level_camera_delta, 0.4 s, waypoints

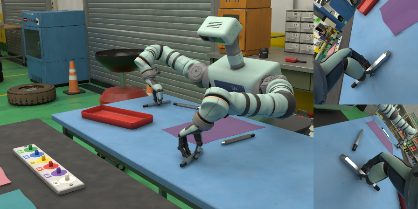R -10 482 1863, -2 100 3, 51 4 -86, 8, tips 13 25 104, 18 45 105, 4 46 104. L 89 483 1214, 3 100 -2, 86 -4 -51, 9, tips 13 -22 104, 18 -43 105, 5 -44 104. Base. Camera 495, -1 25 97, 100 3 0

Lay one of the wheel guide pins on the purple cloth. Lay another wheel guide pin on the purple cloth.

R498445497500507501492t504533483i498478488m500491496 L504445511500493500491t504466484i498521488m499511495 B500500500
